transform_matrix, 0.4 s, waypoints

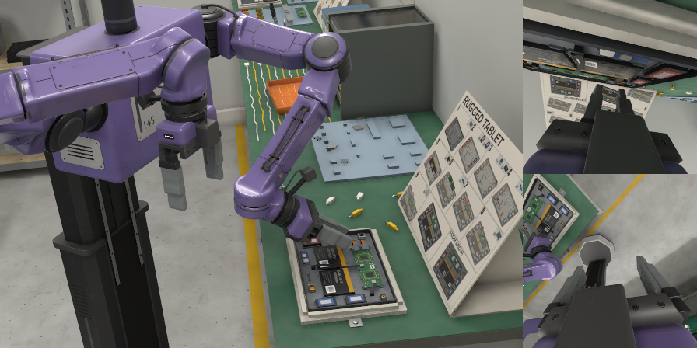R 370 -249 333, 0 0 -100, 0 -100 0, 94. L 457 94 55, 67 47 -57, -58 82 0, 27. Base. Camera 1003 -1065 882, -47 75 -46, 87 49 -8
right matrix: 1.000 0.001 0.001 0.370 0.001 -1.000 0.001 -0.249 0.001 -0.001 -1.000 0.333; gripper: 0.094
left matrix: -0.468 -0.576 0.670 0.457 -0.330 0.817 0.472 0.094 -0.820 0.000 -0.573 0.055; gripper: 0.027
base: 0.000 0.000 0.000

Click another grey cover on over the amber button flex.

right matrix: 1.000 0.001 0.001 0.370 0.001 -1.000 0.002 -0.249 0.001 -0.002 -1.000 0.333
left matrix: -0.469 -0.577 0.668 0.467 -0.330 0.816 0.474 0.102 -0.819 0.001 -0.574 0.045; gripper: 0.024
